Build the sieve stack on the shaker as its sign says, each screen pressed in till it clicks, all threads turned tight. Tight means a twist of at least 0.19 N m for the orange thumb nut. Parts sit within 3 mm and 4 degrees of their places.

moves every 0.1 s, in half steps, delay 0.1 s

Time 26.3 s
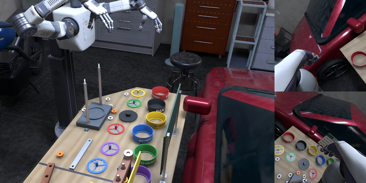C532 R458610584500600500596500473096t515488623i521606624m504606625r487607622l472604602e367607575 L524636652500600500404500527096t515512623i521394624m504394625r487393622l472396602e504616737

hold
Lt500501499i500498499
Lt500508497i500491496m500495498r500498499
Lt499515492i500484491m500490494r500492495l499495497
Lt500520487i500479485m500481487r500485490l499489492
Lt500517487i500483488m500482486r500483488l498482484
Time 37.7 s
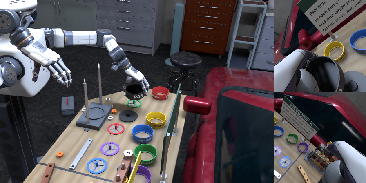C532 R433610449500600500599500486096t515488623i521606624m504606625r487607622l472604602e344607428 L502689561500600499404501526096t515516621i522395624m504399625r487405621l472404607e455648649

L405470455500506500500e511480478
L403480456500506502500
L401494462500506502500
L400508470502508502500t498487502r501502501
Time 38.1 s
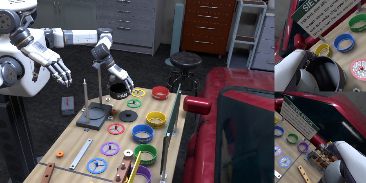C532 R433610449500600500599500486096t515488623i521606624m504606625r487607622l472604602e344607428 L481683552501600500405501531096t515516621i522395624m504399625r487405621l472404607e457645644

L399524484502508502500
L401538497500508500500e502522490
L413554507500510500500e497526495
L424570512500510502500i498517504
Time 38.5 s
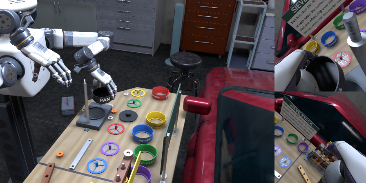C532 R433610449500600500599500486096t515488623i521606624m504606625r487607622l472604602e344607428 L460689550501600500407501536096t515513622i522394624m504399625r488404622l472404607e458648640

L447574510500510502500
L468570508500508502500
L485556505500506500500
L493542503500506500500
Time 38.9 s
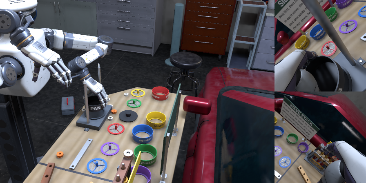C532 R433610449500600500599500486096t515488623i521606624m504606625r487607622l472604602e344607428 L450704552500600500409500542096t516513622i521394624m504399625r488404622l472404607e456657641

L498522500t496491502i499517504
L500506500
hold
hold
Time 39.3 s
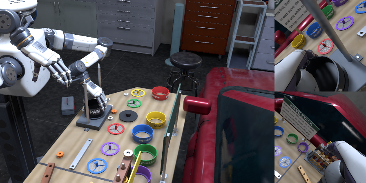C532 R433610449500600500599500486096t515488623i521606624m504606625r487607622l472604602e344607428 L449709552500600500410500544096t514515621i521395624m504399626r488405622l472404607e455661642

L501506496503500507500e504494499
L503514494502500513500t499490502i499517504e501496496
L503518496
L500518500
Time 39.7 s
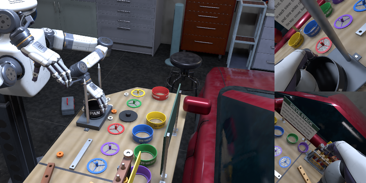C532 R433610449500600500599500486096t515488623i521606624m504606625r487607622l472604602e344607428 L449711551495600500410495544096t515515621i521395624m504399626r488405622l472404607e455660642

L500514500
L500510500
hold
hold
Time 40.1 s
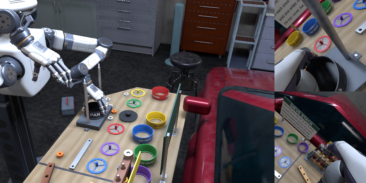C532 R433610450500600500599500486096t515488623i521606624m504606625r487607622l472604602e344607428 L449713551495600500410495544096t515515622i521394624m504399626r488405622l472404607e454662642

hold
Rm500499500
Ri498500500m500485500r500492501l500499501
Ri496500500m500453485r500462496l502480507
Ri495500500m501445465r502437471l505448498 Lt499490502i500519504r500502500
Rm502459453r502447450l507438471
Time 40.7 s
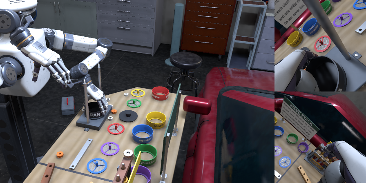C532 R433610450500600500599500486092t515488623i519606624m504585624r487592623l472599605e344607428 L449713551495600500410495544096t515515621i521394624m504399626r488405622l472404607e454662642

Ri498500500m502483465r502475452l505459452
Rr501496473l502487464
Rm501499495l500500483
hold
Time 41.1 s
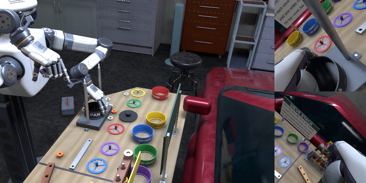C532 R433610450500600500599500486072t515488623i516605624m506544576r490540569l479538565e344607428 L450713551495600500410495544096t515515621i521395624m504399626r487404622l472404607e454662642

Rm500500499r500500499l500501497
R502502502504500499500l501501499
R505502507509500498500l501501499
R508504512517502497500e496502499
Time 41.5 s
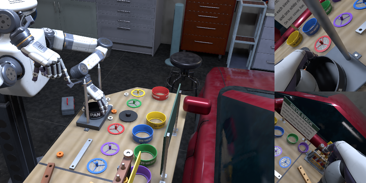C532 R433610450500600501599500486072t515488623i515605624m506544574r490540566l478539560e344607428 L450713551495600500410495544096t515515621i521395624m504399626r488404622l472404607e454662643

R511504518523502496500e494504499
R511504525529504496500e494508499
R513502529538506495500e494512497
R516498532546506495500e495516495
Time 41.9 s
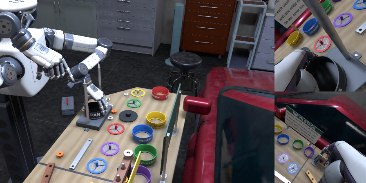C532 R435611455503599517599500484072t515488623i515606624m506544574r490540566l479539560e343608428 L450713551495600500410495544096t515515621i521395624m504399626r487404622l472404607e454662643

R519494536554508494500e493518495
R521488539562510496500e495518495
R523478537570512497500e495518495
R524468531578514499500e495524493
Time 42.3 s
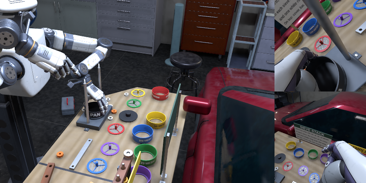C532 R439609464509585552598503479072t515488623i515606624m506544574r490540566l479539560e342612427 L450713551495600500410495544096t515515621i521395624m504399626r487404622l472404607e454662643

R526458525585516502500e498528491 Lt500489502i499518504r500503500
R529450516591518506500e498530491
R531442506597518507500e497528493
R531436500602516510500e500532492
